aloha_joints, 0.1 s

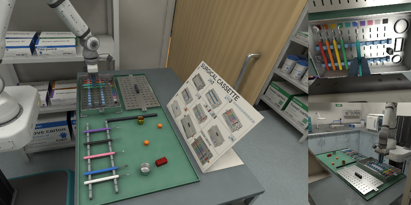R joints -27 23 125 -1 32 28, 433 189 79, 0 -1 -100, 0 -100 1, 8. Torso joints 533. Base. Camera 436 -720 640, 29 75 -60, 95 -29 10
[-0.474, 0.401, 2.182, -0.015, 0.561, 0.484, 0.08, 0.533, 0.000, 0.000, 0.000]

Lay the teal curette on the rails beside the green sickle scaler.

[-0.523, 0.467, 2.153, -0.003, 0.519, 0.523, 0.00, 0.533, 0.000, 0.000, 0.000]
